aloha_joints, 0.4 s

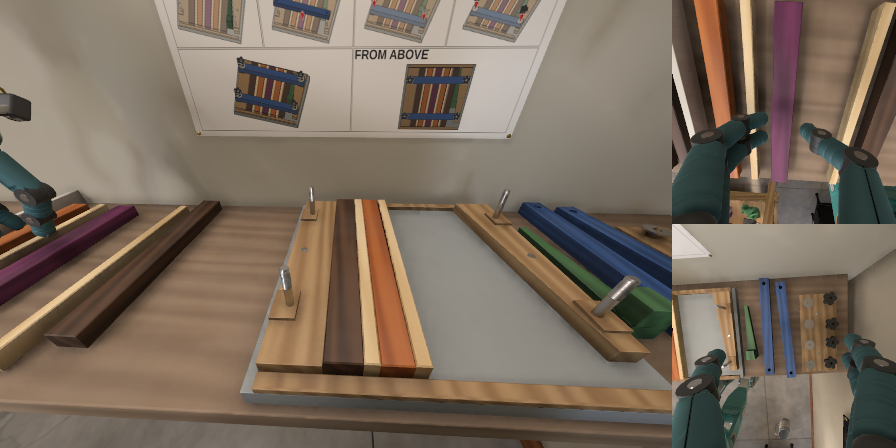R joints 73 93 -42 114 -82 90 -54, 435 -354 254, 25 3 -97, 10 -99 0, 126, tips 0 -75 146, 12 74 147, -12 74 147. L joints 101 99 -111 117 -86 63 -49, 360 419 65, 0 3 -100, 11 -99 -3, 35, tips 0 26 146, 12 -25 147, -12 -26 147. Torso joints 477. Base. Head 9 33. Camera 196 13 211, 83 13 -55, 15 -99 0
[1.755, 1.727, -1.937, 2.047, -1.503, 1.102, -0.857, 0.28, 0.000, 0.026, 0.146, 0.012, -0.025, 0.147, -0.012, -0.026, 0.147, 1.275, 1.632, -0.734, 1.984, -1.424, 1.568, -0.947, 1.00, 0.000, -0.075, 0.146, 0.012, 0.074, 0.147, -0.012, 0.074, 0.147, 0.477, 0.000, 0.000, 0.000, 0.150, 0.580]

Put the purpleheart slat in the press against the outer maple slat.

[1.695, 1.701, -1.954, 2.032, -1.535, 1.027, -0.859, 0.27, 0.000, 0.026, 0.146, 0.012, -0.025, 0.147, -0.012, -0.026, 0.147, 1.276, 1.632, -0.734, 1.984, -1.424, 1.568, -0.946, 1.00, 0.000, -0.075, 0.146, 0.012, 0.074, 0.147, -0.012, 0.074, 0.147, 0.477, 0.000, 0.000, 0.000, 0.149, 0.578]
